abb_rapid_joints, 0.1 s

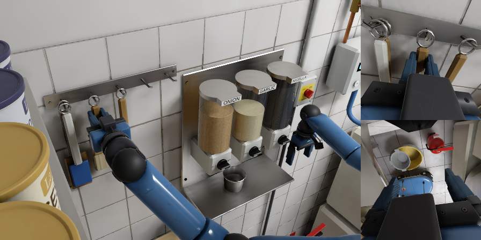R joints 0 45 57 0 -103 0, 682 -216 1011, 0 0 -100, 0 -100 0, 94. L joints 38 56 77 49 -55 -34, 757 575 1447, 100 0 0, 0 -100 0, 21. Torso joints 766. Camera 14 743 1947, 71 -41 -58, -49 -87 0
T_ROB_R: MoveAbsJ [0.0,45.4,57.1,0.0,-102.5,0.0], vmax, fine, tool0;
T_ROB_R: g_MoveTo 94.0;
T_ROB_L: MoveAbsJ [38.4,56.1,77.1,49.0,-55.3,-33.5], vmax, fine, tool0;
T_ROB_L: g_MoveTo 21.1;
Set_torso [766.3];

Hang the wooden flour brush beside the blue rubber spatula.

T_ROB_R: MoveAbsJ [0.0,45.3,57.3,0.0,-102.6,0.0], vmax, fine, tool0;
T_ROB_L: MoveAbsJ [38.9,56.0,79.1,48.5,-56.8,-32.1], vmax, fine, tool0;
T_ROB_L: g_MoveTo 0.2;
